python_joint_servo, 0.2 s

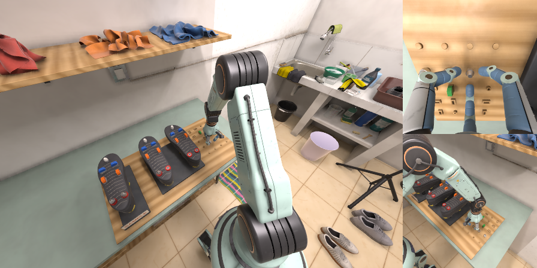R joints 25 35 104 5 34 -89, 435 -208 46, 0 0 -100, 49 87 0, 38, tips 0 -27 146, 24 14 147, -23 14 146. Torso joints 285. Base. Camera 34 163 714, 53 -40 -75, -60 -80 0
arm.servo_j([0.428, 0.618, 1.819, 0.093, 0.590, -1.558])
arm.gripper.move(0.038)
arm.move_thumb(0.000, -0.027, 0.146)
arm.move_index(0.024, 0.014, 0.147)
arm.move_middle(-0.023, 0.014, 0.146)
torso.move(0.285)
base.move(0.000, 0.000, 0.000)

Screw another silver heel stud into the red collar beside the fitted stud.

arm.servo_j([0.427, 0.644, 1.819, 0.096, 0.562, -1.560])
arm.gripper.move(0.031)
arm.move_thumb(0.000, -0.023, 0.146)
arm.move_index(0.020, 0.011, 0.147)
arm.move_middle(-0.020, 0.011, 0.146)
